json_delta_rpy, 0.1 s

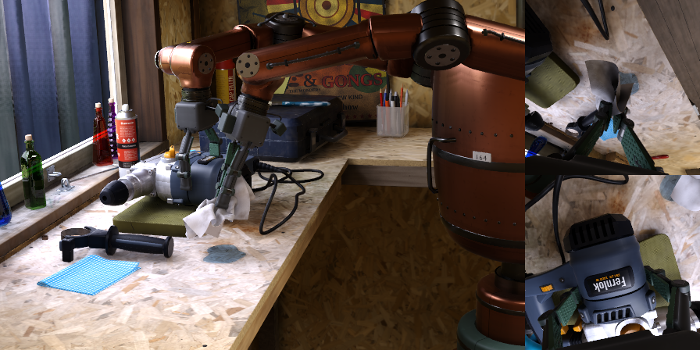R 657 -361 88, -2 -1 -100, 84 54 -2, 121. L 728 -129 110, 37 -6 -93, 17 99 0, 4. Camera 1493 1330 587, -49 -83 -25, -86 51 -3

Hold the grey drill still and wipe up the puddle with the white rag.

{"right": {"position": {"x": 0.1, "y": 0.1, "z": 0.0}, "grip": 0.81}, "left": {"position": {"x": 0.2, "y": -0.4, "z": -6.2}, "rotation": {"roll": -0.2, "pitch": -1.4, "yaw": -0.5}, "grip": 0.00}}
